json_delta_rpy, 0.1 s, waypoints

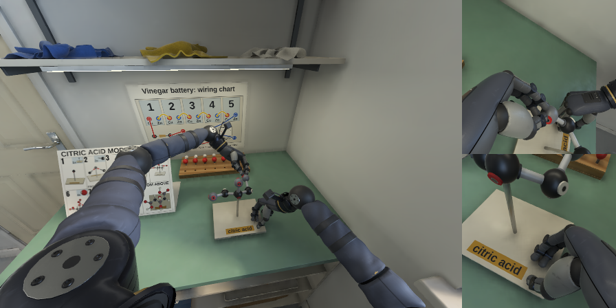R 470 179 32, -46 13 -88, 62 76 -21, 19, tips 15 29 125, 23 65 126, 6 61 122, -10 40 66, -22 39 59. L 553 304 162, -50 -71 -50, -86 32 40, 0, tips 15 -42 122, 25 -58 126, 6 -53 123, -9 -41 61, -22 -40 55. Base. Head 36 34. Camera 119 54 590, 68 49 -55, 58 -81 0

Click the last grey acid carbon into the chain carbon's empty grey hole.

{"right": {"position": {"x": -0.8, "y": -6.4, "z": -15.7}, "rotation": {"roll": -1.2, "pitch": 0.8, "yaw": -0.2}, "grip": 0.40, "thumb": {"thumb_x": 0.1, "thumb_y": -0.1, "thumb_z": 0.0}, "index": {"index_x": 0.0, "index_y": 0.2, "index_z": 0.0}, "middle": {"middle_x": -2.0, "middle_y": 36.1, "middle_z": 7.4}, "ring": {"ring_x": 0.0, "ring_y": 0.0, "ring_z": 0.1}, "little": {"little_x": 0.2, "little_y": 0.0, "little_z": -0.1}}, "left": {"position": {"x": -0.4, "y": -1.5, "z": -3.6}, "rotation": {"roll": 0.3, "pitch": 1.1, "yaw": -1.1}, "thumb": {"thumb_x": 0.7, "thumb_y": -1.0, "thumb_z": -0.3}, "index": {"index_x": -1.1, "index_y": 5.2, "index_z": -1.4}, "middle": {"middle_x": 0.1, "middle_y": -0.8, "middle_z": 1.0}, "ring": {"ring_x": -0.1, "ring_y": 0.0, "ring_z": 0.1}, "little": {"little_x": 0.9, "little_y": 0.0, "little_z": -0.2}}, "head": {"pan": -0.8, "tilt": 0.1}}
